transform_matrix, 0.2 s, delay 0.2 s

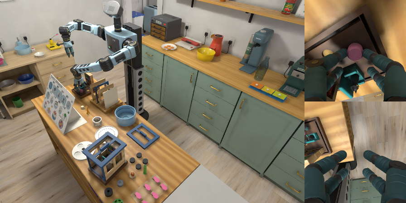R 414 -279 283, 0 -1 -100, -17 -99 1, 27, tips 19 -22 131, 19 22 131, -19 21 131, -19 -21 131. L 478 -39 54, -7 -12 -99, 89 -46 -1, 22, tips 19 19 131, 19 -20 132, -19 -31 131, -19 31 131. Base. Camera 1015 1425 1100, -55 -55 -63, -73 69 4
right matrix: 0.985 -0.171 -0.001 0.414 -0.171 -0.985 -0.006 -0.279 0.000 0.006 -1.000 0.283; gripper: 0.027; thumb: 0.019 -0.022 0.131; index: 0.019 0.022 0.131; middle: -0.019 0.021 0.131; ring: -0.019 -0.021 0.131
left matrix: 0.453 0.889 -0.068 0.478 0.881 -0.458 -0.116 -0.039 -0.134 -0.008 -0.991 0.054; gripper: 0.022; thumb: 0.019 0.019 0.131; index: 0.019 -0.020 0.132; middle: -0.019 -0.031 0.131; ring: -0.019 0.031 0.131
base: 0.000 0.000 0.000

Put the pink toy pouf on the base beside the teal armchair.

right middle: -0.019 0.022 0.131; ring: -0.019 -0.022 0.131
left matrix: 0.456 0.889 -0.033 0.477 0.888 -0.457 -0.040 -0.039 -0.051 -0.011 -0.999 0.049; gripper: 0.007; thumb: 0.019 0.011 0.129; index: 0.019 -0.007 0.128
